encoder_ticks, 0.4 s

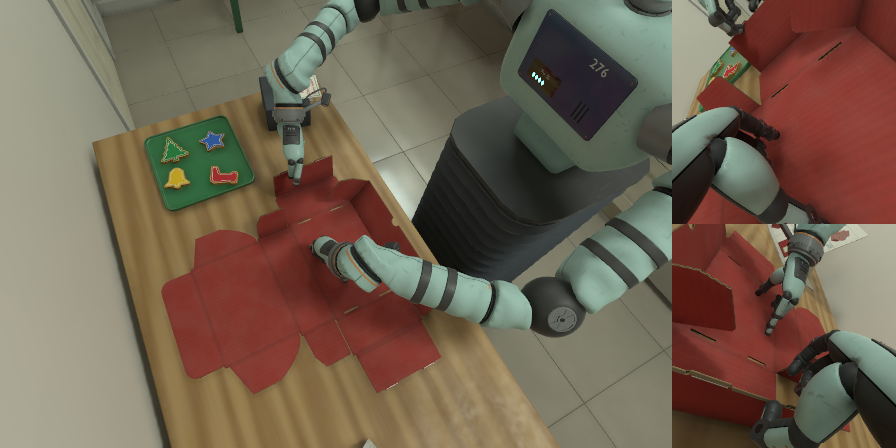R joints 42 54 -42 92 106 -61 -21, 502 -189 69, 5 10 -99, 41 90 11, 20, tips 16 18 88, 13 66 91, 5 36 62. L joints 51 20 -44 71 84 -71 -12, 519 6 10, 0 1 -100, -31 95 1, 61, tips 13 9 103, 13 -91 103, 5 -36 62. Torso joints 296. Base. Camera 680 284 759, -25 -41 -87, -89 44 5
2525,2665,1573,3097,3255,1348,1808,20,16,18,88,13,66,91,5,36,62,2630,2281,1543,2855,3004,1239,1910,61,13,9,103,13,-91,103,5,-36,62,296,0,0,2048

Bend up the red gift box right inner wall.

2557,2622,1526,3103,3188,1383,1870,25,16,13,90,13,66,91,5,36,62,2616,2275,1546,2839,3000,1261,1882,46,17,-1,105,14,-89,103,5,-36,62,295,0,0,2048
